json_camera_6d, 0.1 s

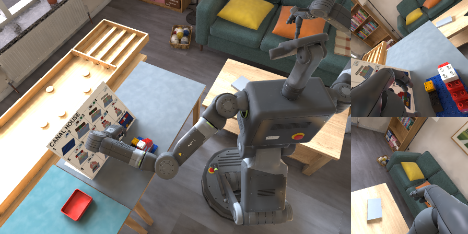R 578 -432 1182, 4 53 85, -5 -85 53, 96, tips 15 -12 123, 21 106 124, 4 106 125, -13 107 122, -28 104 102. L -269 114 1177, 5 52 85, -27 83 -49, 50, tips 15 -14 124, 24 -80 125, 6 -79 125, -10 -39 63, -21 -39 57. Base. Camera 1207, -4 -53 -85
{"right": {"position": [0.578, -0.432, 1.182], "rotation": [-0.998, 0.066, 0.004, -0.054, -0.848, 0.527], "gripper": 0.096, "thumb": [0.015, -0.012, 0.123], "index": [0.021, 0.106, 0.124], "middle": [0.004, 0.106, 0.125], "ring": [-0.013, 0.107, 0.122], "little": [-0.028, 0.104, 0.102]}, "left": {"position": [-0.269, 0.114, 1.177], "rotation": [0.962, 0.206, -0.179, -0.269, 0.830, -0.488], "gripper": 0.050, "thumb": [0.015, -0.014, 0.124], "index": [0.024, -0.080, 0.125], "middle": [0.006, -0.079, 0.125], "ring": [-0.010, -0.039, 0.063], "little": [-0.021, -0.039, 0.057]}, "base": [0.000, 0.000, 0.000]}

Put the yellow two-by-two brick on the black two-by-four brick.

{"right": {"position": [0.578, -0.432, 1.182], "rotation": [-0.998, 0.065, 0.004, -0.053, -0.848, 0.528], "gripper": 0.096, "thumb": [0.015, -0.012, 0.123], "index": [0.021, 0.106, 0.124], "middle": [0.004, 0.106, 0.125], "ring": [-0.013, 0.107, 0.122], "little": [-0.028, 0.104, 0.102]}, "left": {"position": [-0.299, 0.138, 1.150], "rotation": [0.994, 0.063, -0.085, -0.098, 0.849, -0.519], "gripper": 0.050, "thumb": [0.015, -0.013, 0.124], "index": [0.024, -0.080, 0.125], "middle": [0.006, -0.079, 0.125], "ring": [-0.010, -0.039, 0.065], "little": [-0.020, -0.038, 0.059]}, "base": [0.000, 0.000, 0.000]}
